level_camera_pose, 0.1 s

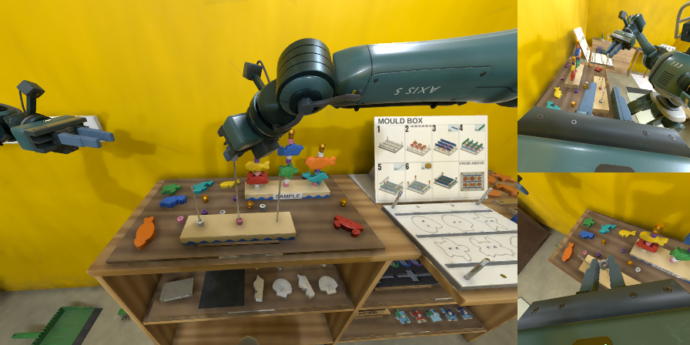R -52 154 335, -50 68 54, 73 0 68, 17. L -356 137 372, 99 15 -5, -6 0 -100, 27. Base. Camera 409, 0 52 86, 100 0 0
R487538334450568554573500568017 L411534343599515495494500400027 B500500500

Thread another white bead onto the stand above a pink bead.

R487540333450568554573499568014
